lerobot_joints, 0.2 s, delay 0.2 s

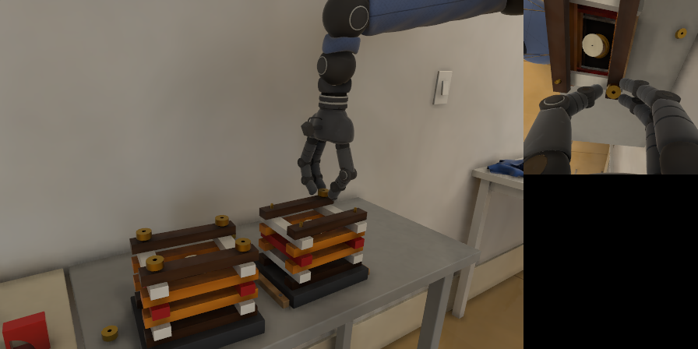R joints 115 51 -115 119 -77 10 167, 666 -303 177, 1 0 -100, 98 -20 1, 27, tips 0 -25 176, 15 24 178, -15 25 178. Torso joints 632. Base. Camera 261 379 456, 63 -72 -31, -75 -66 2
{"j1.pos": 114.6, "j2.pos": 50.9, "j3.pos": -115.3, "j4.pos": 118.7, "j5.pos": -77.3, "j6.pos": 9.9, "j7.pos": 167.0, "grip.pos": 17, "thumb_x.pos": 0.0, "thumb_y.pos": -24.6, "thumb_z.pos": 176.1, "index_x.pos": 15.2, "index_y.pos": 23.9, "index_z.pos": 177.8, "middle_x.pos": -15.2, "middle_y.pos": 24.8, "middle_z.pos": 178.1, "t1.pos": 631.7, "forward.pos": 0.0, "left.pos": 0.0, "turn_left.pos": 0.0}

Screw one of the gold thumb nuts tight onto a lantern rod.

{"j1.pos": 117.1, "j2.pos": 50.1, "j3.pos": -118.8, "j4.pos": 118.8, "j5.pos": -75.0, "j6.pos": 10.7, "j7.pos": 163.2, "grip.pos": 21, "thumb_x.pos": 0.0, "thumb_y.pos": -28.0, "thumb_z.pos": 176.0, "index_x.pos": 15.2, "index_y.pos": 26.9, "index_z.pos": 177.8, "middle_x.pos": -15.2, "middle_y.pos": 26.8, "middle_z.pos": 178.1, "t1.pos": 632.0, "forward.pos": 0.0, "left.pos": 0.0, "turn_left.pos": 0.0}
